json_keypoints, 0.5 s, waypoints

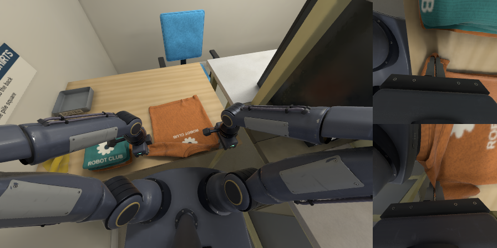R 252 -188 29, -7 -1 -100, 98 17 -7, 3. L 256 163 26, -4 -1 -100, 99 17 -4, 3. Base. Head -5 58. Camera 40 -6 586, 53 -5 -85, -9 -100 0
{"right": {"points": [260.0, -186.8, 148.8, 240.4, -189.6, 29.8, 263.2, -185.6, 28.3]}, "left": {"points": [261.2, 163.3, 146.1, 267.4, 164.5, 25.8, 245.2, 160.7, 26.7]}, "base": [0.0, 0.0, 0.000], "head": [-0.086, 1.013]}

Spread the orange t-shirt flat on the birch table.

{"right": {"points": [258.7, -186.8, 147.3, 235.5, -190.2, 28.9, 261.0, -185.7, 26.6]}, "left": {"points": [258.0, 162.4, 144.3, 261.4, 163.6, 23.9, 241.7, 160.2, 25.0]}, "base": [0.0, 0.1, 0.000]}
